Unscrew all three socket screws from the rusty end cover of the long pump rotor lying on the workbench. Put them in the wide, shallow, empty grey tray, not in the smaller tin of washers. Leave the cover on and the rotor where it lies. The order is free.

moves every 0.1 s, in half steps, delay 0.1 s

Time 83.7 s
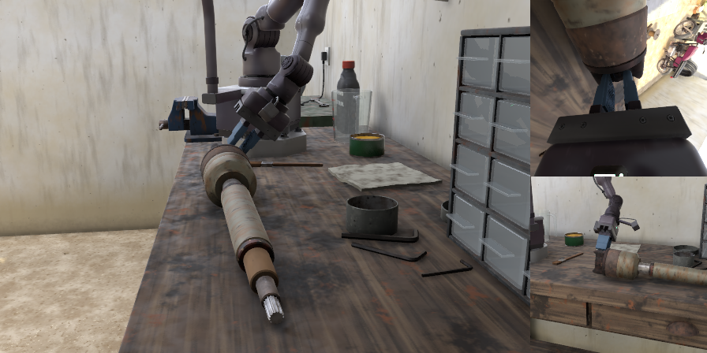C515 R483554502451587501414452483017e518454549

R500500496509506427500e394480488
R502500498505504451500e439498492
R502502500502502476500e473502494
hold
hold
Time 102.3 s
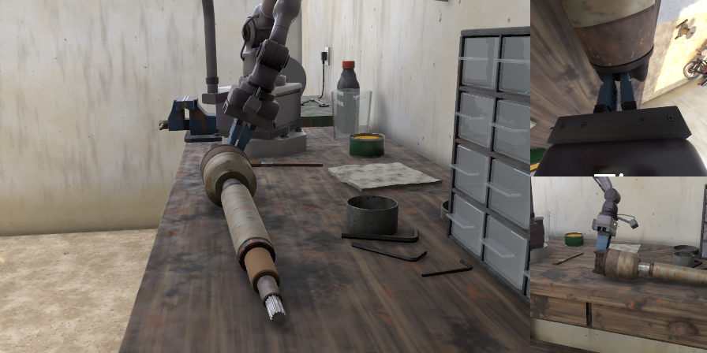C515 R483554502442582499420443483009e534463552

R500500500491492575500e597606523
R500500498497496530500
R498498498501500506500
hold
R502500498502500500510
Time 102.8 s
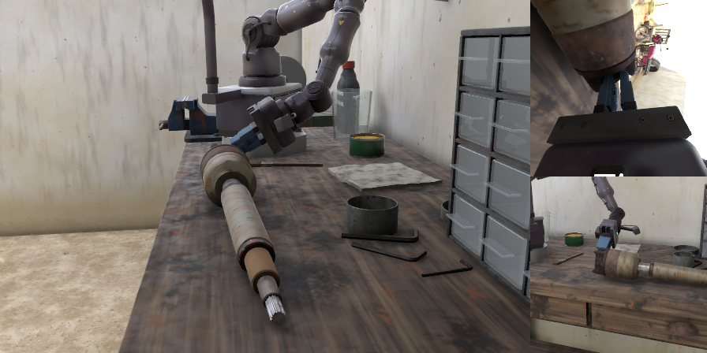C515 R482554502414549491452413486009e547477555

R502500500503500490508
R502500500506502475500
R500500502509506447500
R502500502512508418500
R502498500513508404500e339400477
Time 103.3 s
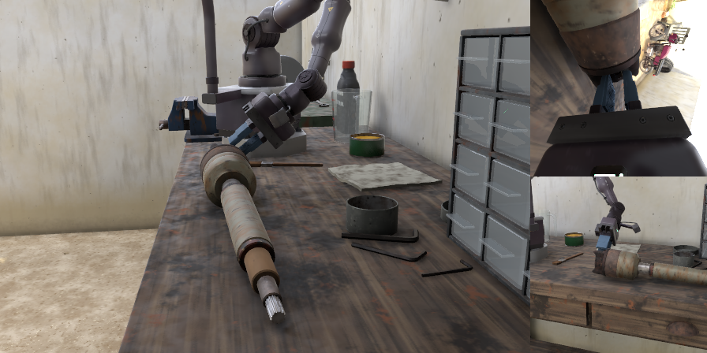C515 R483554502432573497428433483017e529460550

R500498500513508404500e348438484
R500500498511506421500e382474489
R502500498507504445500e427496489
R502502498503502470500e463504493
R500502500501500488500e488504497
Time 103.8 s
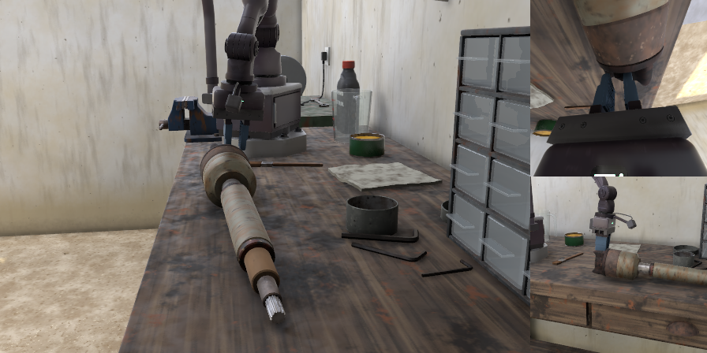C515 R483554501495600508401497485017e502452547

hold
hold
R500502502498500520483
R498502502496498545500
R498502500493494571500e614524511
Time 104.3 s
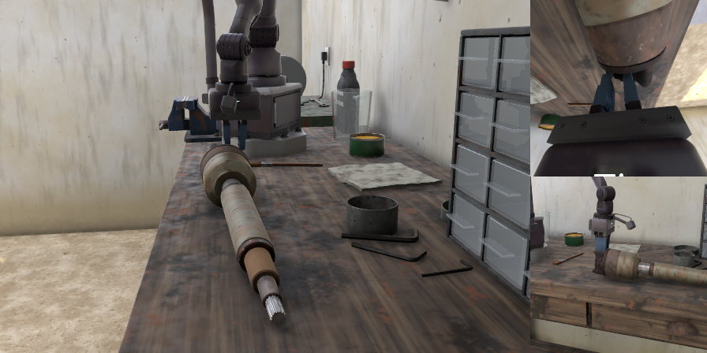C515 R483554502492599507401494485017e505452547

R498502500488492591500e636548517
R500500498485490602500e659592525
R502498498484490604500e658632533
R500496498487492574500e599606527
R502496498495494531500e533544511
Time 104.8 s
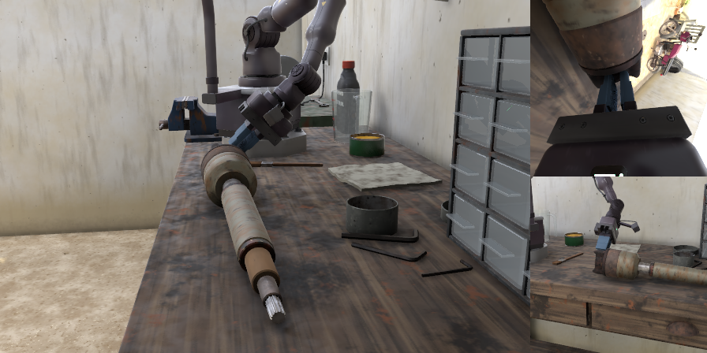C515 R483554502417555493447417485009e546476555

R500496496
hold
R498496496500498502510
R500496496501500492508
R500500500504502476500
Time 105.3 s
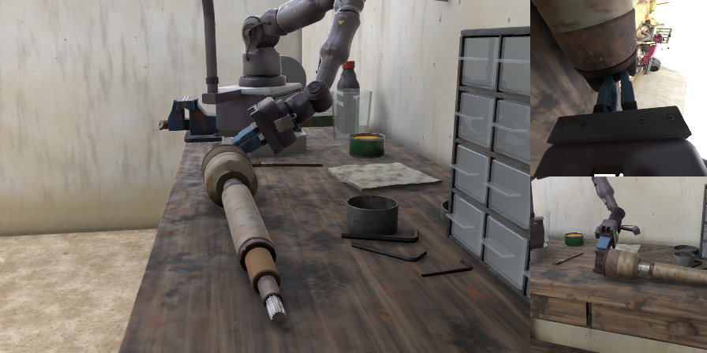C515 R483554501414551491451414485018e545475555

R498502502509504449500
R500502502515508420500
R502498500515508404500e339400477
R500496500513508402500e348436486
R500498498509506421500e382472489
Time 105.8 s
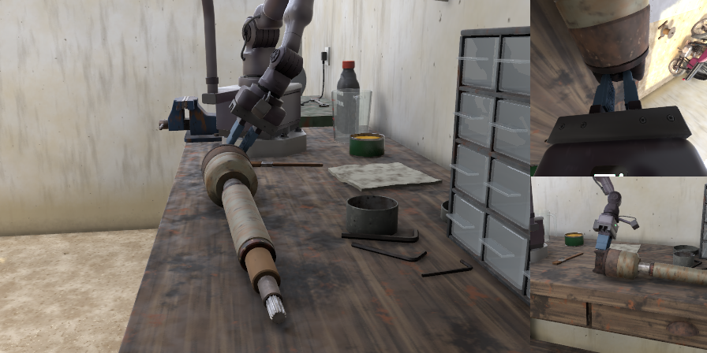C515 R483554502463593503408464483017e512453549

R502500496505504445500e425494491
R502502500503502470500e463504493
R500502500503502488500
hold
R500502500500500500500
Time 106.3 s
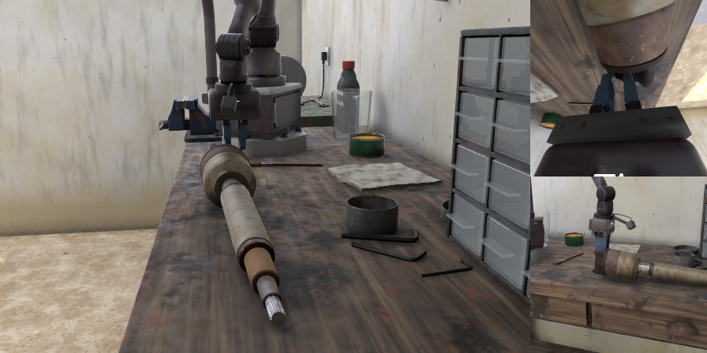C515 R483554501498600508401499485017e502452547

hold
R500502502500500500483
R500502502499498514500
R500502502497496534500
R498504502492496561500e603518510
R498504504490494585500e634542516
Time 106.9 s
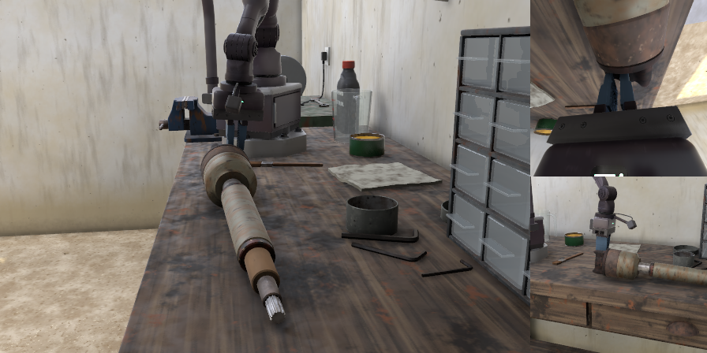C515 R483554501480598505403481484009e515453549

R498504504489492599500e655580520
R496504502488490604500e659626529
R498500502488492585500e615622527
R500500502494496545500e547566512
Re506516499
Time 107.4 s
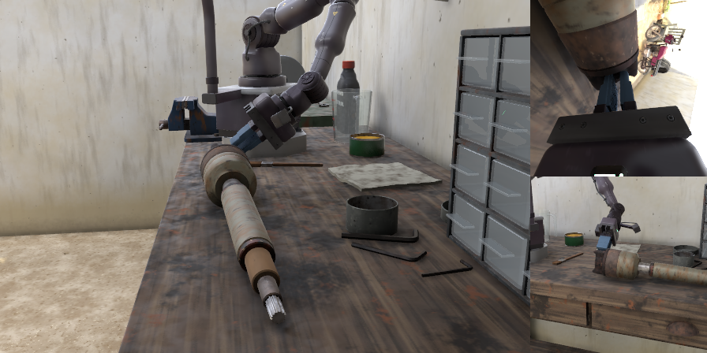C515 R483554501416554491448416485009e546475555

R498500500
hold
R500500500503502494510
R500500502506502479508
R500500502508504457500
